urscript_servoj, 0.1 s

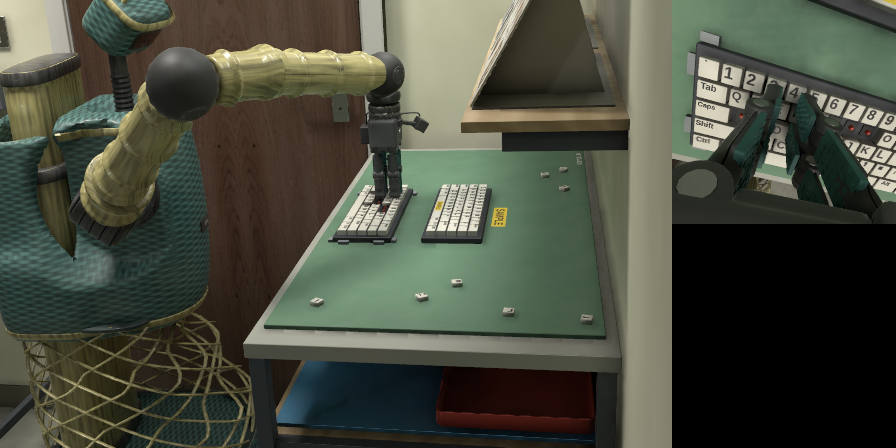R joints 139 40 56 112 -56 -80 62, 641 -150 50, 0 0 -100, -8 -100 0, 16. Torso joints 359. Base. Camera 804 -1936 600, -14 93 -33, 99 13 -7
servoj([2.4303, 0.6998, 0.9719, 1.9516, -0.9741, -1.3883, 1.0820])
rq_move(220)
set_torso([0.359])
set_base([0.000, 0.000, 0.0000])

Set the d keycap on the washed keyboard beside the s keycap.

servoj([2.4293, 0.7003, 0.9701, 1.9548, -0.9755, -1.3842, 1.0839])
rq_move(233)
